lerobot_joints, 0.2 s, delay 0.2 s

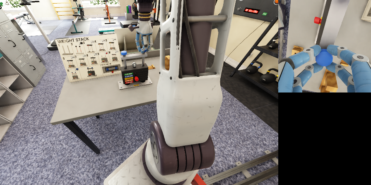R joints 33 19 95 0 67 -25, 749 -289 1055, -1 0 -100, 99 -14 -1, 10, tips 19 -14 145, 18 12 145, -18 9 145, -18 -11 145. Torso joints 356. Base. Head -41 46. Camera 292 138 1329, 53 -45 -72, -65 -76 0
{"j1.pos": 32.7, "j2.pos": 19.2, "j3.pos": 94.9, "j4.pos": -0.2, "j5.pos": 66.7, "j6.pos": -24.7, "grip.pos": 8, "thumb_x.pos": 18.9, "thumb_y.pos": -13.5, "thumb_z.pos": 145.2, "index_x.pos": 18.4, "index_y.pos": 12.2, "index_z.pos": 145.3, "middle_x.pos": -18.4, "middle_y.pos": 9.5, "middle_z.pos": 144.7, "ring_x.pos": -18.4, "ring_y.pos": -11.0, "ring_z.pos": 144.8, "t1.pos": 356.2, "forward.pos": 0.0, "left.pos": 0.0, "turn_left.pos": 0.0, "pan.pos": -40.5, "tilt.pos": 46.1}

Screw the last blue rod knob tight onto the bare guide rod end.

{"j1.pos": 32.6, "j2.pos": 19.2, "j3.pos": 94.9, "j4.pos": -0.2, "j5.pos": 66.9, "j6.pos": 31.9, "grip.pos": 0, "thumb_x.pos": 18.1, "thumb_y.pos": -4.3, "thumb_z.pos": 141.4, "index_x.pos": 18.4, "index_y.pos": -1.2, "index_z.pos": 139.5, "middle_x.pos": -18.4, "middle_y.pos": 0.4, "middle_z.pos": 141.0, "ring_x.pos": -18.4, "ring_y.pos": -0.4, "ring_z.pos": 140.2, "t1.pos": 356.2, "forward.pos": 0.0, "left.pos": 0.0, "turn_left.pos": 0.0, "pan.pos": -40.5, "tilt.pos": 46.1}
